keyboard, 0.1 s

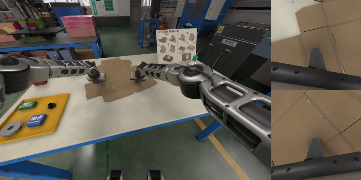R 5 431 570, -18 82 55, 98 18 6, 0. L -263 431 550, -3 87 49, 100 3 1, 0. Base. Head 0 43. Camera 449, 0 68 73, 100 0 0

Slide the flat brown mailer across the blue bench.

R> d1 r1 s5 L> d4 s3 l1
